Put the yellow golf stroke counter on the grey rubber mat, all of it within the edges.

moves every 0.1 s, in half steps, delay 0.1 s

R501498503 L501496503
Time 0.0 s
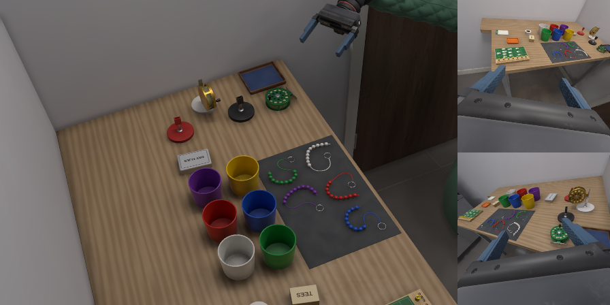C548 R538746564439531427424503565110e688773621 L649735402409541500503507600110e769769490

R497498498
R492498490503500499500
R481500473506502497500
R469500454509502493500
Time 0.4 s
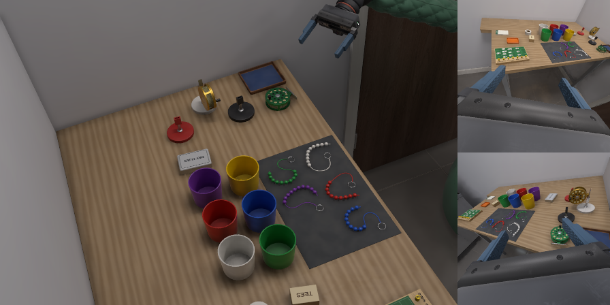C548 R537746562439532428424502565110e687773621 L649735402409541500504507600110e769769490

R455500434511502493500
R444502421515502490460
R440502413518504490460
R440500413518504490460e419470432
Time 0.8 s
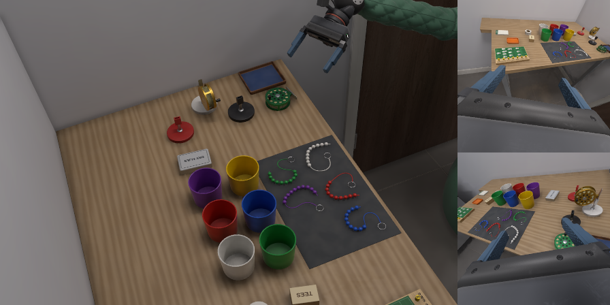C548 R526747547440542432425501566110e676771610 L648735402409541500504507600110e769769489

R439500411518504490460e418464431
R440500413518504490460e417460432
R438500412518504490476e418454431
R440500413518504490500e418450433
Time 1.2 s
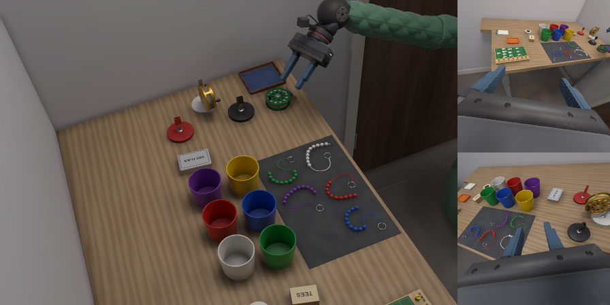C548 R513748528442555440427497568037e660764596 L648735402409541500504507600110e769769490

R440502413518504490500e417444435
R440504413519504491500e416440437
R441504412518504490500e415432436
R441504414518504490500e415426439
